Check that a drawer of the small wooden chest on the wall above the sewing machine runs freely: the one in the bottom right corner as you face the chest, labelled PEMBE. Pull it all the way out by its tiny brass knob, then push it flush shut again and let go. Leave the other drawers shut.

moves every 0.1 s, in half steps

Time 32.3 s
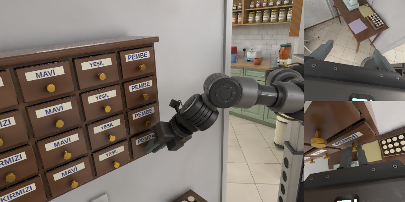C520 R492596404436568536574541553017e597558388 L689565375426566491502516599110e798540375

R501500503500502500540
R499500502500500500540
R500500500500500500540
R502498497500500500540
R514492488500500500540
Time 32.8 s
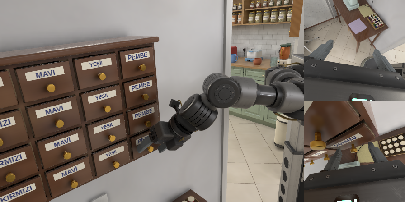C520 R492596404437568537574540553080e597558388 L688565376426566491502516599110e797540375

R526484476500500500530
R544474461
R557466447e549468492
R561466443
R552470452
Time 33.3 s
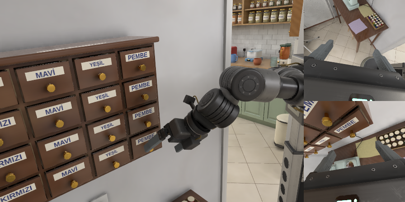C520 R501590395437568537574541553110e607552386 L688565376426566491502516599110e797541375

R536480466
R519488479
R508496491
hold
hold
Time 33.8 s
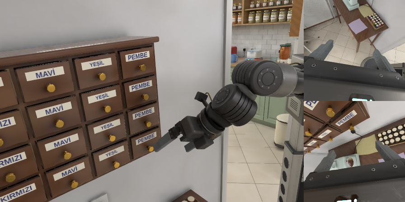C520 R508586388437568537574541553110e611550386 L688565376426566491502516599110e797541375

hold
hold
hold
hold
hold
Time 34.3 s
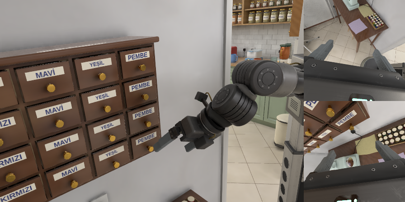C520 R508586388437568537574540553110e611550386 L688565376426566491502516599110e797541375

hold
hold
hold
hold
hold
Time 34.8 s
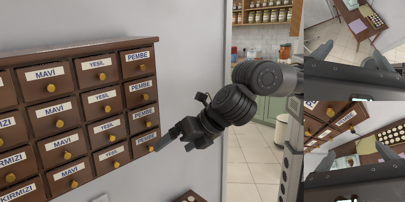C520 R508586388437568537575540553110e611550386 L688565376426566491502516599110e797541375

done
